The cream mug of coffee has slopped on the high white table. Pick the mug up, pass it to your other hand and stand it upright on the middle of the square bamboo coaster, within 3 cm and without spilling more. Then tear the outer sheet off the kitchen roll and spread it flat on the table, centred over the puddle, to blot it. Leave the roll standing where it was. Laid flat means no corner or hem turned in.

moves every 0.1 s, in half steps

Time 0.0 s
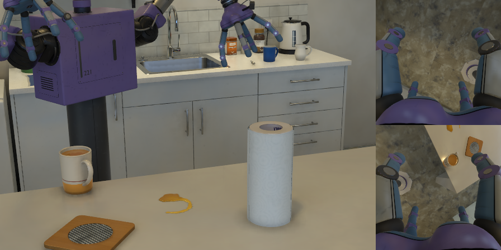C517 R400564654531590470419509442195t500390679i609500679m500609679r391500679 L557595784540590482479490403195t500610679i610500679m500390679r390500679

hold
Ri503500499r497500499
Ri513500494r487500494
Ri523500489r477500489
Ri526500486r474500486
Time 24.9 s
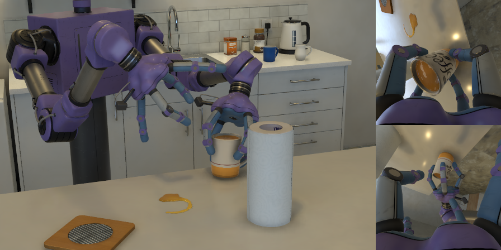C517 R497603618571570510507478597100t500440678i646500657m500560679r354500657 L523639625476578442441535572075t500549678i549501677m498455677r448499678

Li466498485m502538482r540502482
hold
hold
hold
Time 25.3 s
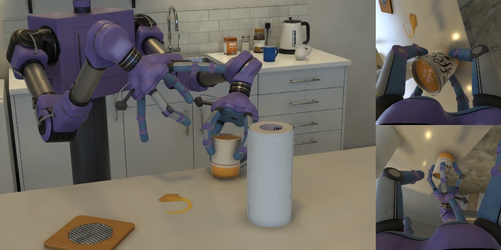C517 R497603618571570510507478597100t500440678i646500657m500560679r354500657 L523639625476578442441535572075t500549678i549501677m498455677r448499678

hold
R504500501500498500500 L500498498
R509500503 L500496498i466497485r540503482
R515500506500496500500 L500492498498500500500
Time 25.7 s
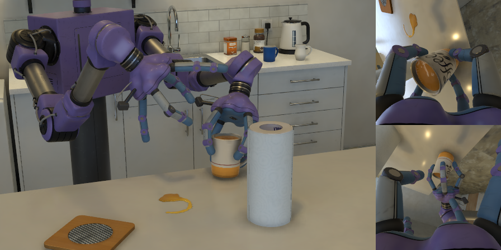C517 R499603619570570511506478597100t500440678i646500657m500560679r354500657 L523639625476578442441535572075t500549678i549501677m498455677r448499678

R519500507500494500500 L498486498
R523500506500494500500 L498480498500500500500
R523498506500494500500 L500476500i468497487m505538482r539504483
R517498505500496500500 L502472500502500498500
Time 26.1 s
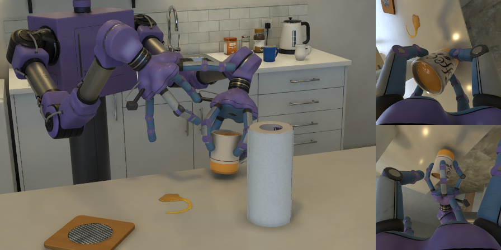C517 R503603620570570515502478598100t500440678i646500657m500560679r354500657 L523636625476578443441535573074t500549678i548501676m497455677r449500678

R511498502500496500500 L502468502
R504500501 L500468502502500498500
L500476502
L500480500502500500500
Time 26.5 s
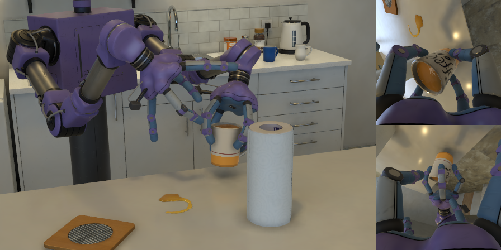C517 R504603620569570516500478598100t500440678i646500657m500560679r354500657 L523631625477579444441535573074t500549678i548501677m497455677r449500678

L500482500
hold
L500494502i469497488m506538482r539504483
hold
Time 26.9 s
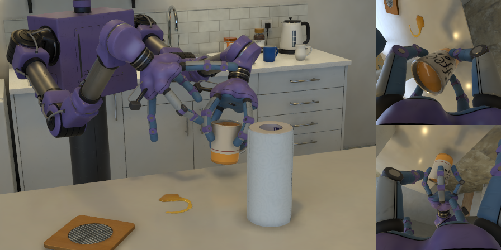C517 R504603620569570516500478598100t500440678i646500657m500560679r354500657 L523629625477580444441534573074t500549678i548501677m498455677r449500678

hold
hold
hold
Lt499471488i469496488r539505483
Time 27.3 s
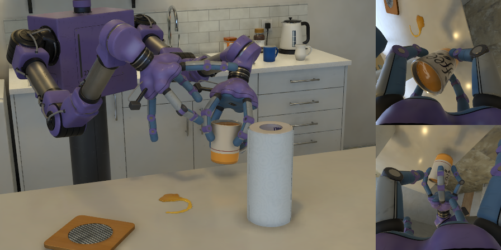C517 R504603620569570516500478598100t500440678i646500657m500560679r354500657 L523629625477580444441534573074t500549678i548501677m498455677r449500678

hold
R498500500
hold
hold
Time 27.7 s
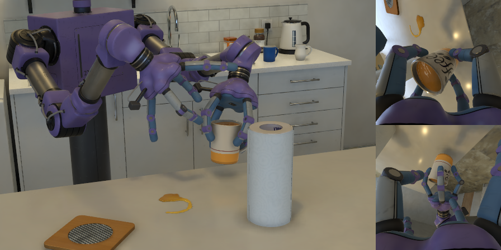C517 R504603620569570516500478598100t500440678i646500657m500560679r354500657 L523629625477580444441534573074t500549678i548501677m498455677r449500678

hold
Lt499471488r539506483
hold
hold
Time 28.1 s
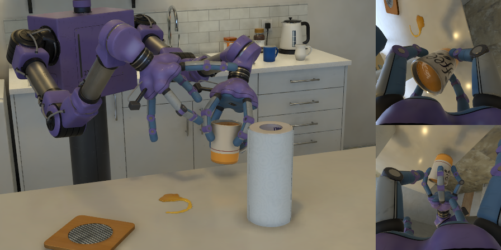C517 R504603620569570516500478598100t500440678i646500657m500560679r354500657 L523629625477580444441534573074t500549678i548501677m498455677r449500678

hold
hold
Lt499471488i469495489m507537482r539507483
hold
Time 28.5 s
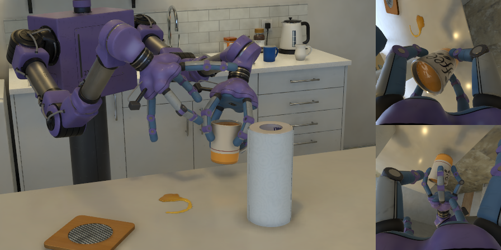C517 R504603620569570516500478598100t500440678i646500657m500560679r354500657 L523629625477580444441534573074t500549678i548501677m498455677r449500678

Lt499471488
Lt499471488i469495488
Lt499471488
Lt499471488
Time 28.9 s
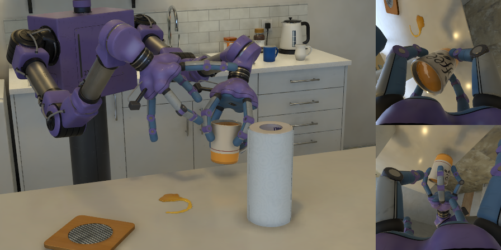C517 R504603620569570516500478598100t500440678i646500657m500560679r354500657 L523629625477580444441534573074t500549678i548501677m498455677r450500678

Lt499470488r539508483
Lt499470488
Rt500503500m500497500 Lt499470487
R505502503t500505500i499500502m500492499r501500502 L502494502502500498500
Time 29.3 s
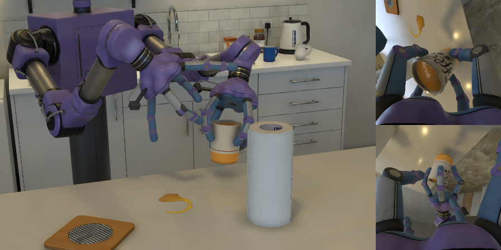C517 R504603620569570516500478598097t500442678i646500657m500559679r354500657 L523629625477580444441534573074t500549678i548501677m498455677r450500678

R509506505t500503500i501500500m500497500r500500501 L503494506
R516514510502500500500t500508499i497500503m500488498r503500503 L504494510504500497500t499470487m507537482
R522520512t500499501i499500500m500502501r500500499 L504496512508500497500t499470487i469494488r539508482
R529526515502500502500i500500499 L506496511508500497500t499470487
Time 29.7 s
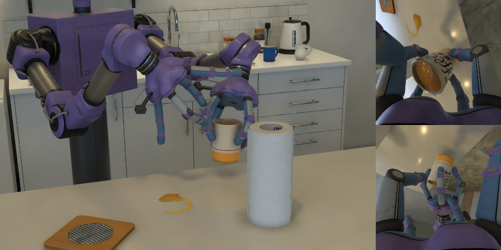C517 R508607622569570517500477597086t500446679i642500661m500552678r358500661 L524629627479582447442533574074t500549678i548501677m498455677r450500678

R534528519502500502500t500496501i505500496r495500496 L506496513506500497500t499470487m508537482
R536530518502500500500i505500496r495500496 L504496512506500497500t499470487
R533528517502502500500 L501496508t499470487
R528526511 Lt499470487i470494488
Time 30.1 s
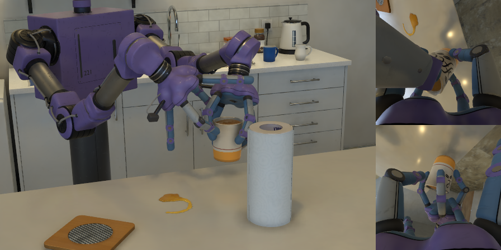C517 R516613626569570518501475597093t500443679i645500658m500556679r354500658 L525629629480584450442531575074t500549678i548501677m498455677r450500678

R528526509 Lt499470487
R526528508500500500500 Lt499470487r539509482
R524524508 Lt499470487
R521520507 Lt499470487
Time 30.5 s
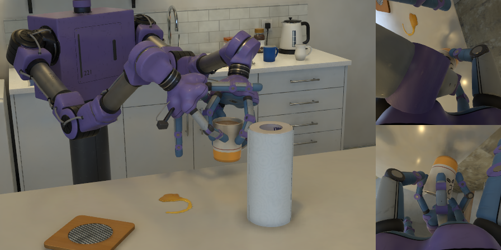C517 R521618628569570518501475597093t500443679i646500658m500557679r354500657 L525629629480584450442531575074t500549678i548501677m498455677r450500678

R517518505 Lt499470487
R511514504 Lt499470487m508537482
R507508503 Lt498470487i470494489
R504502501 Lt498470487
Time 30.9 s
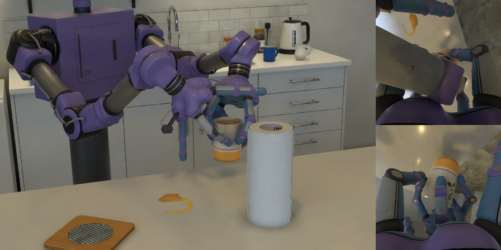C517 R523621628569570518501475597093t500443679i646500658m500557679r354500657 L525629629480584450442531575074t500549678i548501677m498455677r450500678

Lt498470487r540509482
Lt498470487
Lt498470486
Lt498469486m508537482
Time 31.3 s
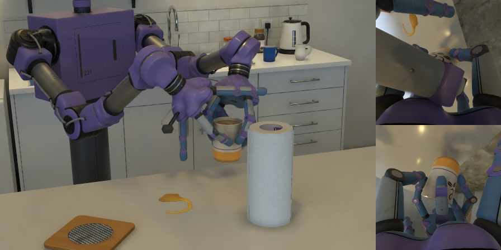C517 R524621628569570518501475597093t500443679i646500658m500557679r354500657 L525629629480584450442531575074t500549678i548501678m499455677r450500678

Rt500506500m500495500 Lt498469486
Rt500513500m500487500 Lt498470487i470493489
Rt500513500 Lt498470487
Rt500505499m500498499 Lt498470486r540510481
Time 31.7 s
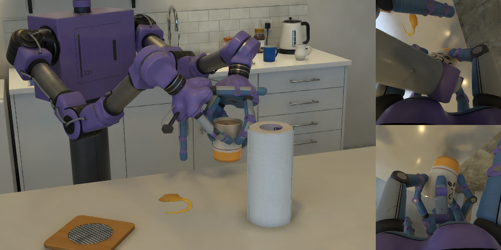C517 R524621628569570518501475597078t500453680i646500658m500551680r354500657 L525629629480584450442531575074t500549678i548501678m499455677r450500678

Rt500508496i498500501m500485494r502500502 Lt498470486
Rt500518491i495500504m500469486r506500505 Lt498470486m509537482
Rt500527487i492500506m500457479r508500506 Lt498470487
Ri492500506m499459481r508500506 Lt498471487
